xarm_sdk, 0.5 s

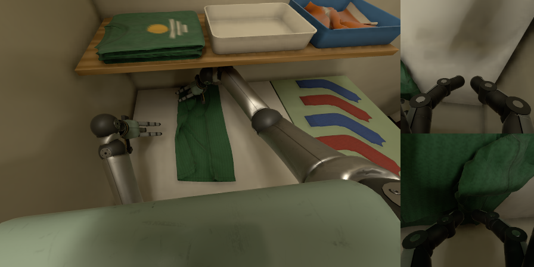R 759 -38 815, 44 27 -86, -30 94 14, 9, tips 0 -14 144, 23 98 133, 0 13 146, -23 99 132. L 500 244 852, 46 -4 -89, 1 100 -4, 7, tips 0 13 145, 23 -101 130, 0 -11 146, -23 -99 132. Base. Head -6 59. Camera 122 -8 1412, 51 -6 -86, -11 -99 0
right.set_servo_cartesian([758.9, -37.9, 814.8, 170.5, 29.6, -167.2])
right.set_gripper_position(61)
right.move_thumb(0.0, -13.7, 144.3)
right.move_index(23.0, 98.0, 133.2)
right.move_middle(0.0, 13.1, 146.2)
right.move_ring(-23.0, 99.0, 132.5)
left.set_servo_cartesian([500.4, 244.2, 851.9, -177.2, 27.6, -179.3])
left.set_gripper_position(45)
left.move_thumb(0.0, 13.4, 145.1)
left.move_index(23.0, -101.4, 130.3)
left.move_middle(0.0, -11.0, 146.4)
left.move_ring(-23.0, -98.9, 132.5)
base.move(0.0, 0.0, 0.0)
head.move(-6.3, 58.8)

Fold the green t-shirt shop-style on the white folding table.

right.set_servo_cartesian([728.2, -37.6, 833.9, 171.3, 32.3, -165.6])
right.set_gripper_position(172)
right.move_thumb(0.0, -22.3, 144.8)
right.move_index(23.0, 102.9, 129.0)
right.move_middle(0.0, 20.3, 146.8)
right.move_ring(-23.0, 102.3, 129.1)
left.set_servo_cartesian([500.4, 244.4, 851.8, -177.2, 27.5, -179.3])
left.set_gripper_position(47)
left.move_thumb(0.0, 12.9, 144.9)
left.move_index(23.0, -102.9, 128.9)
left.move_middle(0.0, -11.2, 146.4)
left.move_ring(-23.0, -102.1, 129.2)
